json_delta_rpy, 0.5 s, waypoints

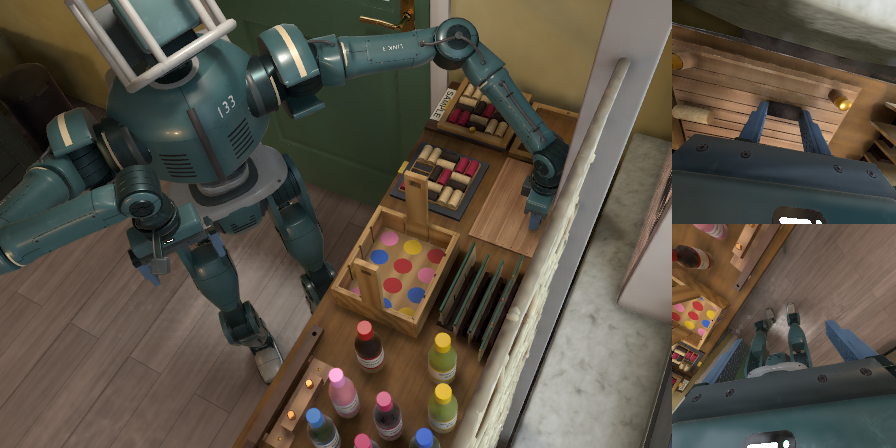R 333 -115 352, 0 0 -100, 0 -100 0, 110. L 387 607 34, -2 1 -100, 59 -80 -2, 44. Base. Camera 968 6 1221, -55 13 -82, 42 90 -13

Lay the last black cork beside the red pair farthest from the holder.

{"left": {"position": {"x": -1.5, "y": -1.4, "z": 27.5}, "rotation": {"roll": 0.1, "pitch": 0.0, "yaw": -1.5}, "grip": 0.35}, "base": {"forward": -0.1, "left": 0.1, "turn_left": 0.0}}
